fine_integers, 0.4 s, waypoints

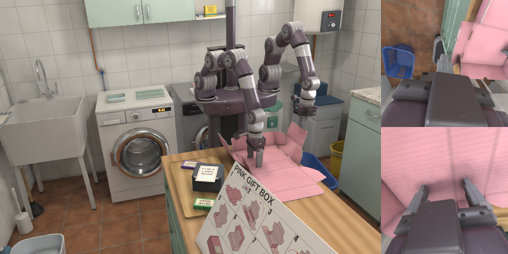R 451 -71 15, 0 0 -100, 100 1 0, 83. L 395 197 116, -1 -12 -99, 1 -99 12, 0. Base. Camera 1630 -613 746, -90 19 -39, 23 97 -6
45108,-7055,1478,22075,22314,-30,8336,39545,19745,11553,30207,112,-113,0,0,0,0

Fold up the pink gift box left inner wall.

45018,-7044,442,22062,22275,63,8359,39870,11510,13405,30827,131,-129,46,4,6,0
